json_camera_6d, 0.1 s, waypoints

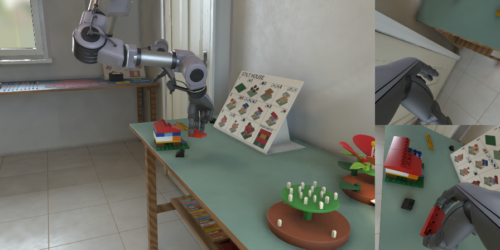R 27 20 1143, -6 100 7, 32 -4 95, 57, tips 17 10 124, 24 83 125, 5 82 125, -12 43 55, -28 40 51. L -142 -213 1849, -49 76 42, -87 -43 -25, 96, tips 15 12 123, 26 -105 124, 5 -106 125, -16 -106 122, -39 -101 104. Base. Camera 428, 0 -97 -26
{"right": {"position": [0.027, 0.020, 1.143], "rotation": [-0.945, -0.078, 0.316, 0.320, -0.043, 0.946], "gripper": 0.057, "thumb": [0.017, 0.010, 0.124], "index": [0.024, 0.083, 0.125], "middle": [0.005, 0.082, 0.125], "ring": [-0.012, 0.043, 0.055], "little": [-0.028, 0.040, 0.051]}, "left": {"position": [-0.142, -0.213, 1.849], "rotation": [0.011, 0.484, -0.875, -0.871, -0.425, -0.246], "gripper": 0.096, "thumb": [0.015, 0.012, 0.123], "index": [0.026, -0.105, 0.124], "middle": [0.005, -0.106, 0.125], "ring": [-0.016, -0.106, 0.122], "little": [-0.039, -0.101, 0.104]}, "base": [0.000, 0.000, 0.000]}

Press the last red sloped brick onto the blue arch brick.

{"right": {"position": [0.010, -0.006, 1.189], "rotation": [-1.000, 0.005, 0.016, 0.016, -0.024, 1.000], "gripper": 0.043, "thumb": [0.020, 0.052, 0.113], "index": [0.022, 0.061, 0.122], "middle": [0.005, 0.061, 0.119], "ring": [-0.012, 0.043, 0.055], "little": [-0.028, 0.040, 0.051]}, "left": {"position": [-0.142, -0.213, 1.848], "rotation": [0.011, 0.483, -0.876, -0.871, -0.426, -0.246], "gripper": 0.096, "thumb": [0.015, 0.012, 0.123], "index": [0.026, -0.105, 0.124], "middle": [0.005, -0.106, 0.125], "ring": [-0.016, -0.106, 0.122], "little": [-0.040, -0.102, 0.103]}, "base": [0.000, 0.000, 0.000]}
